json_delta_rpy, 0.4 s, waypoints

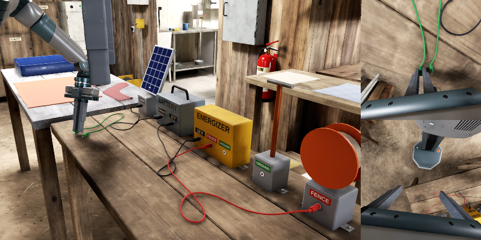R 357 -66 417, 0 0 -100, 0 100 0, 128. L 170 697 25, -16 -30 -94, 88 -48 0, 11. Base. Camera 398 -544 505, 14 93 -35, 99 -15 0

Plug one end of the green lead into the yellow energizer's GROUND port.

{"right": {"position": {"x": -0.6, "y": -0.6, "z": 0.2}, "rotation": {"roll": 0.1, "pitch": 0.0, "yaw": 0.0}}, "left": {"position": {"x": 61.8, "y": -56.2, "z": 51.3}, "rotation": {"roll": 0.2, "pitch": 0.0, "yaw": 23.3}, "grip": 0.00}, "base": {"forward": 0.1, "left": 0.0, "turn_left": 0.0}}
